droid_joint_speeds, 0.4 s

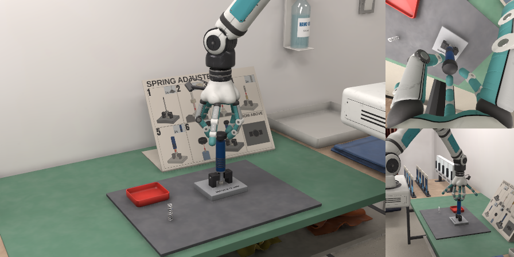R joints -34 42 98 0 40 144, 523 314 944, 0 0 -100, -34 -94 0, 43, tips 0 -30 147, 112 -36 130, 18 24 147, -18 24 146, -112 -36 129. Torso joints 779. Camera -653 934 1417, 86 -39 -33, -42 -91 -2

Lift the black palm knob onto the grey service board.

[0.00, 0.00, 0.00, 0.00, 0.01, 0.94, 0.73, 0.000, 0.000, 0.000, 0.000, 0.000, 0.000, 0.000, 0.000, 0.000, 0.000, 0.000, 0.000, 0.001, 0.000, 0.002, 0.000]
